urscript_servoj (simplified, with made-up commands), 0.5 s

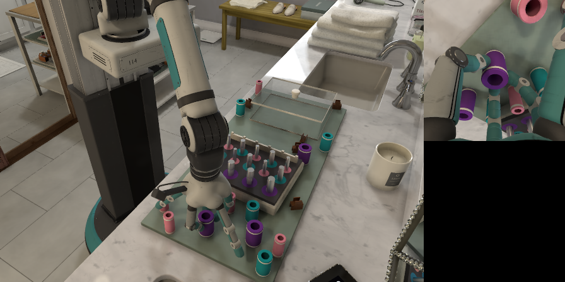R joints 18 49 92 1 39 -120, 611 -177 58, 0 1 -100, -20 98 1, 29, tips 0 -22 145, 109 -35 133, 14 18 146, -13 18 146, -109 -35 133. Torso joints 771. Base. Camera 970 -501 672, -57 54 -62, 69 73 0
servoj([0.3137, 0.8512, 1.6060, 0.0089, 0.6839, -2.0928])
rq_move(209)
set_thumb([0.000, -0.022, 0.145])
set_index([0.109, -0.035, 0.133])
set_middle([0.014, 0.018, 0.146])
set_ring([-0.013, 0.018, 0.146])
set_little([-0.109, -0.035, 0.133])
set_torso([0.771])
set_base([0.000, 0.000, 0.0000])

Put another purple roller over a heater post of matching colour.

servoj([0.2213, 0.7161, 1.6454, 0.0040, 0.7772, -2.0711])
rq_move(233)
set_thumb([0.000, -0.009, 0.138])
set_index([0.100, -0.032, 0.140])
set_middle([0.006, 0.009, 0.140])
set_ring([-0.005, 0.007, 0.139])
set_little([-0.100, -0.032, 0.140])
